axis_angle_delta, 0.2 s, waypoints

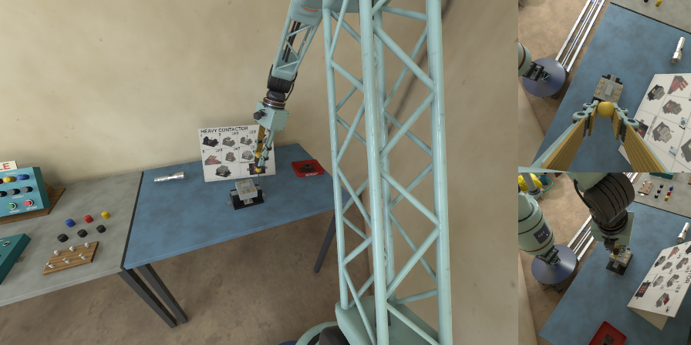R 742 -72 239, -3 25 -97, 98 21 3, 32. Base. Head -20 38. Camera 61 180 725, 74 -27 -61, -34 -94 0

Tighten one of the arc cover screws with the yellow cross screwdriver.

position: -0.3 0.1 -0.2; rotation: -0.01 0.03 -1.00 19.9; gripper: 0.0
base: 0.0 0.0 0.0
head: -0.7 0.0
